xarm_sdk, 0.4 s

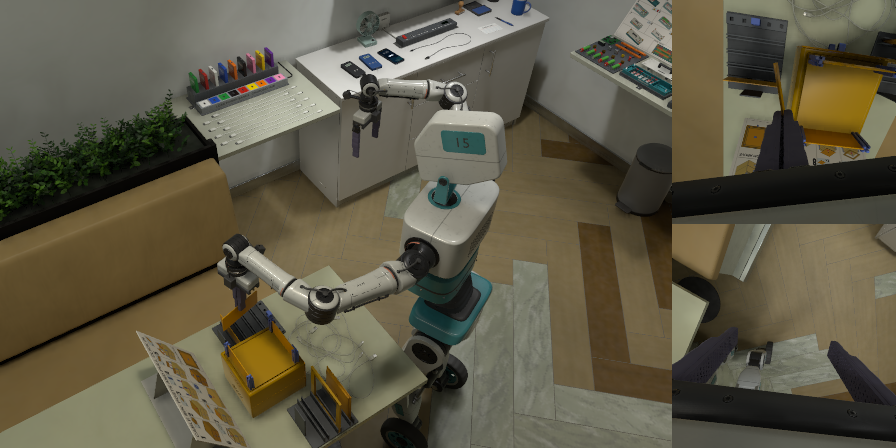R 501 -259 392, 0 0 -100, 0 -100 0, 128. L 472 532 296, 1 7 -100, -100 9 0, 2. Base. Camera -399 1376 1906, 37 -59 -72, -84 -55 2
right.set_servo_cartesian([500.8, -258.7, 392.1, -180.0, 0.0, 0.0])
right.set_gripper_position(850)
left.set_servo_cartesian([471.8, 532.4, 296.0, -179.9, 3.8, -95.2])
left.set_gripper_position(12)
base.move(0.0, 0.0, 0.0)

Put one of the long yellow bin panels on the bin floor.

right.set_servo_cartesian([500.6, -258.6, 392.3, -180.0, 0.0, 0.0])
left.set_servo_cartesian([428.2, 553.9, 288.9, -180.1, 0.2, -111.1])
left.set_gripper_position(0)
